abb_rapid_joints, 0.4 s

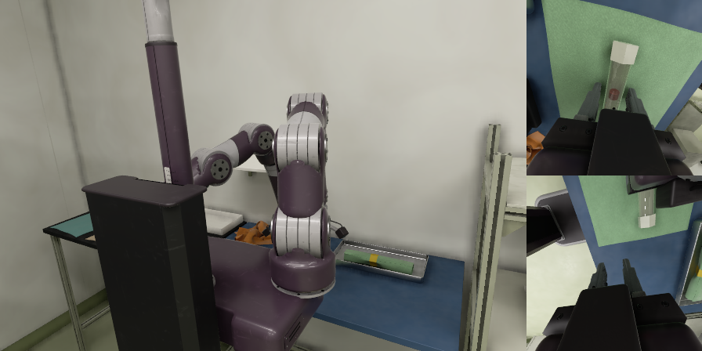R joints -18 11 49 100 0 19 -71, 358 -93 929, 1 0 -100, 100 -1 1, 31. L joints -23 63 -4 103 0 17 -67, 441 31 840, 0 0 -100, -100 -1 0, 47. Torso joints 767. Base. Camera -503 -461 1480, 82 51 -27, 51 -86 -6
T_ROB_R: MoveAbsJ [-18.0,10.6,49.0,100.4,0.1,19.3,-71.5], vmax, fine, tool0;
T_ROB_R: g_MoveTo 31.1;
T_ROB_L: MoveAbsJ [-22.5,63.3,-4.0,103.2,0.3,17.2,-67.3], vmax, fine, tool0;
T_ROB_L: g_MoveTo 47.0;
Set_torso [766.5];
Set_base [0.0,0.0,0.0];

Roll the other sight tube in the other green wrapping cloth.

T_ROB_R: MoveAbsJ [-18.9,11.7,49.6,99.8,0.0,18.2,-70.6], vmax, fine, tool0;
T_ROB_L: MoveAbsJ [-22.6,59.5,-4.4,105.5,0.3,19.1,-67.3], vmax, fine, tool0;
Set_base [0.0,0.1,0.0];
